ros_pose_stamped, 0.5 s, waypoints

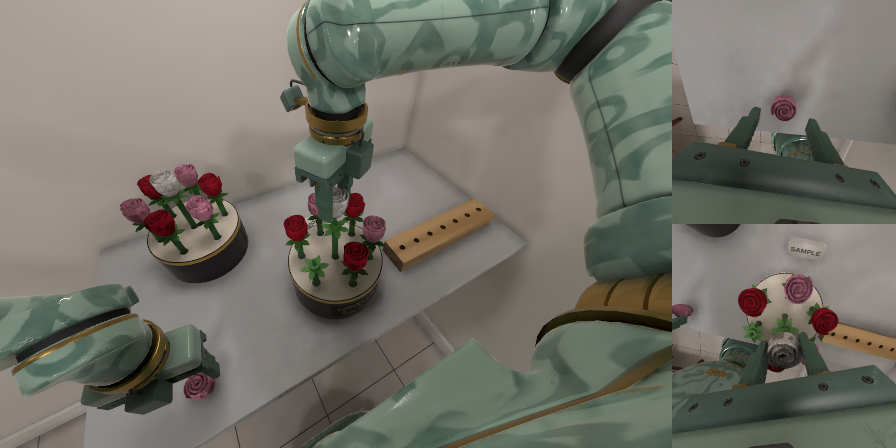R 405 -169 235, 1 1 -100, 47 -88 0, 41. L 325 125 73, -1 1 -100, -11 -99 0, 64. Base. Camera 160 -37 508, 57 -31 -76, -48 -88 0
right_pose: {position: {x: 0.4049, y: -0.1694, z: 0.2345}, orientation: {x: -0.970, y: -0.244, z: -0.007, w: 0.004}}
right_gripper: {position: 0.0412}
left_pose: {position: {x: 0.3252, y: 0.1253, z: 0.0731}, orientation: {x: -0.999, y: 0.053, z: 0.005, w: 0.002}}
left_gripper: {position: 0.0638}
base: {forward: 0.0000, left: 0.0000, turn_left: 0.000}

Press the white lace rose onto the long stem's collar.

right_pose: {position: {x: 0.4043, y: -0.1710, z: 0.2092}, orientation: {x: -0.970, y: -0.244, z: -0.003, w: 0.007}}
right_gripper: {position: 0.0380}
left_pose: {position: {x: 0.3274, y: 0.1248, z: 0.0254}, orientation: {x: -0.998, y: 0.057, z: 0.003, w: -0.004}}
base: {forward: 0.0003, left: -0.0001, turn_left: 0.000}
